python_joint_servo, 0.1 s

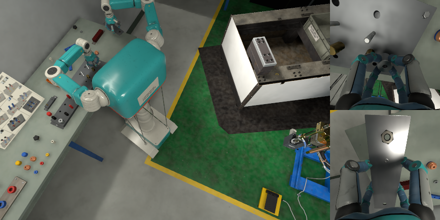R joints 78 63 -69 93 94 -90 2, 497 -300 140, -1 0 -100, 72 70 -1, 53, tips 0 -35 123, 34 0 122, 0 31 122, -31 0 122. L joints 84 23 -77 86 -94 84 63, 438 8 66, -1 -2 -100, 96 -28 0, 24, tips 0 18 123, 18 0 122, 0 -19 123, -19 0 122. Torso joints 455. Base. Camera -574 390 1298, 25 -31 -92, -79 -62 -1
right.servo_j([1.360, 1.107, -1.207, 1.628, 1.639, -1.564, 0.030])
right.gripper.move(0.053)
right.move_thumb(0.000, -0.035, 0.123)
right.move_index(0.034, 0.000, 0.122)
right.move_middle(0.000, 0.031, 0.122)
right.move_ring(-0.031, 0.000, 0.122)
left.servo_j([1.464, 0.397, -1.342, 1.501, -1.649, 1.467, 1.103])
left.gripper.move(0.024)
left.move_thumb(0.000, 0.018, 0.123)
left.move_index(0.018, 0.000, 0.122)
left.move_middle(0.000, -0.019, 0.123)
left.move_ring(-0.019, 0.000, 0.122)
torso.move(0.455)
base.move(0.000, 0.000, 0.000)

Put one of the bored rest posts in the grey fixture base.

right.servo_j([1.360, 1.108, -1.207, 1.629, 1.639, -1.565, 0.031])
right.gripper.move(0.038)
right.move_thumb(0.000, -0.029, 0.121)
right.move_index(0.028, -0.003, 0.121)
right.move_middle(0.003, 0.029, 0.122)
right.move_ring(-0.030, -0.003, 0.122)
left.servo_j([1.457, 0.395, -1.347, 1.500, -1.656, 1.460, 1.104])
left.gripper.move(0.009)
left.move_thumb(0.000, 0.007, 0.117)
left.move_index(0.001, 0.000, 0.114)
left.move_middle(0.000, -0.001, 0.114)
left.move_ring(-0.002, 0.000, 0.113)
